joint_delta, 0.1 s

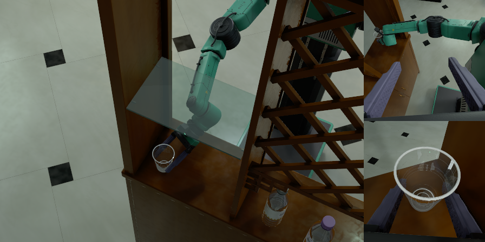R joints 69 22 -69 36 -160 44 63, 735 -282 38, 73 -37 -57, -45 -89 0, 60. L joints 111 53 -44 107 -52 92 7, 263 48 497, 24 -72 -65, -95 -32 1, 80. Torso joints 866. Camera 1507 164 1695, -48 -24 -84, -46 89 1

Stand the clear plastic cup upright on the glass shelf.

R500499500499500500499495
